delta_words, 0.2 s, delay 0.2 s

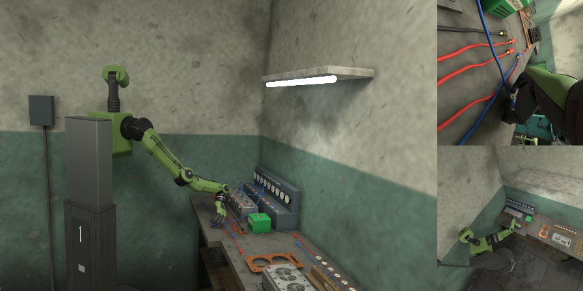R 7 713 1506, -50 83 -23, 42 0 -91, 14, tips 17 26 106, 17 68 108, 6 43 74, -10 40 66. Base. Camera 1513, 1 16 99, 100 -5 0

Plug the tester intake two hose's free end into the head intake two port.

R up 1 ccw 1 tipleft 1 close 6t500504500i500495500m500500500r500500500 B500500500
